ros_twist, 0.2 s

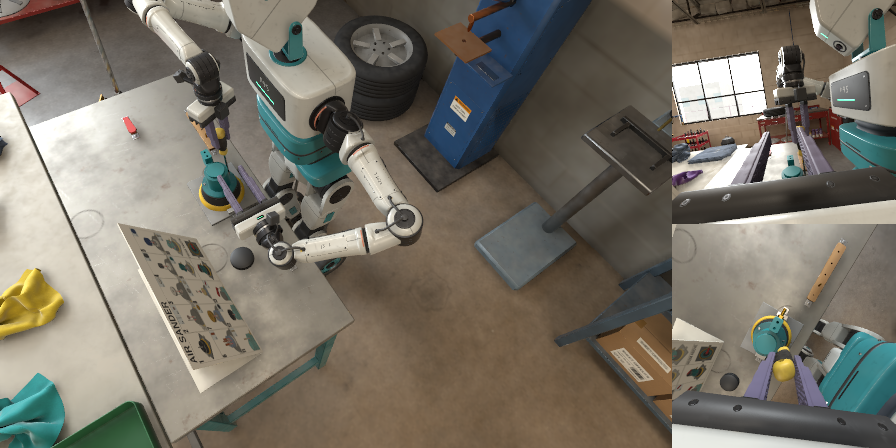R 307 1 240, 1 0 -100, -94 -35 0, 33. L 354 177 306, -1 -100 6, -100 1 0, 48. Base. Camera 536 782 1203, -33 -34 -88, -82 57 8

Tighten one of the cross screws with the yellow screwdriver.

right_twist: {linear: {x: 0.000, y: -0.005, z: 0.000}, angular: {x: -0.01, y: 0.03, z: 2.14}}
right_gripper: {position: 0.000}
left_twist: {linear: {x: 0.000, y: 0.000, z: 0.000}, angular: {x: 0.00, y: 0.00, z: 0.00}}
left_gripper: {position: 0.048}
cmd_vel: {linear: {x: 0.000, y: 0.000}, angular: {z: 0.00}}
